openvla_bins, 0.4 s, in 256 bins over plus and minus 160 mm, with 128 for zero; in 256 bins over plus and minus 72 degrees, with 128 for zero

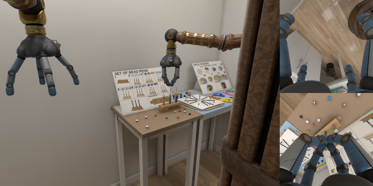R 192 -62 1005, 2 96 28, -56 -22 80, 8, tips 0 -14 178, 14 0 178, 0 14 178, -14 0 178. L -355 -28 604, 3 96 28, 79 -19 59, 195, tips 0 110 179, 110 0 179, 0 -110 179, -110 0 179. Base. Camera 1225, -2 -96 -28

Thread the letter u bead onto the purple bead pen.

167 113 168 128 133 130 0 128 128 128 128 128 128 128 128 128 128 128 128 128 128 128 128 128 128 255 128 128 128 128 128 128 128 128 128 128 128 128 128 128 128
